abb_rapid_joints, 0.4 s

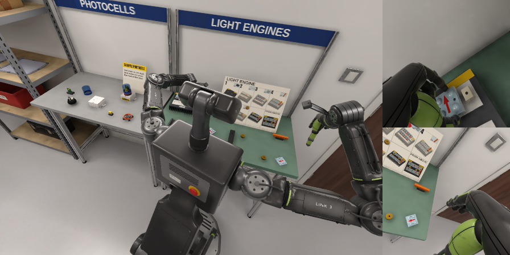R joints 119 78 -73 118 94 -99 40, 374 -339 347, 0 1 -100, 100 0 0, 96, tips 15 -12 123, 21 106 124, 4 106 125, -13 107 122, -28 104 102. L joints 100 44 -120 65 78 -46 50, 655 386 69, -2 1 -100, -95 -32 2, 29, tips 15 -16 124, 15 -76 125, 6 -45 62, -10 -42 56, -22 -42 51. Torso joints 418. Base. Camera -341 -174 870, 62 35 -70, 54 -84 5
T_ROB_R: MoveAbsJ [119.3,78.1,-72.6,118.2,93.5,-99.2,40.5], vmax, fine, tool0;
T_ROB_R: g_MoveTo 96.0;
T_ROB_R: Set_thumb [15.0,-12.0,123.1];
T_ROB_R: Set_index [21.1,105.6,124.2];
T_ROB_R: Set_middle [4.0,106.3,125.3];
T_ROB_R: Set_ring [-12.5,106.7,121.6];
T_ROB_R: Set_little [-28.1,104.4,102.2];
T_ROB_L: MoveAbsJ [100.3,43.8,-120.3,64.8,78.5,-46.1,50.0], vmax, fine, tool0;
T_ROB_L: g_MoveTo 29.3;
T_ROB_L: Set_thumb [15.3,-16.4,124.3];
T_ROB_L: Set_index [15.4,-76.3,125.3];
T_ROB_L: Set_middle [6.1,-45.1,62.3];
T_ROB_L: Set_ring [-10.4,-42.4,56.1];
T_ROB_L: Set_little [-21.8,-41.5,51.3];
Set_torso [417.9];
Set_base [0.0,0.0,0.0];

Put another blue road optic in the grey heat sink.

T_ROB_L: MoveAbsJ [99.4,43.6,-120.2,64.4,77.9,-45.4,50.4], vmax, fine, tool0;
T_ROB_L: g_MoveTo 14.0;
T_ROB_L: Set_thumb [16.2,-28.3,122.5];
T_ROB_L: Set_index [16.0,-65.4,124.3];
T_ROB_L: Set_middle [6.2,-44.3,62.8];
T_ROB_L: Set_ring [-10.7,-42.7,55.7];
T_ROB_L: Set_little [-21.3,-41.5,51.3];
Set_base [-0.2,-0.1,0.0];
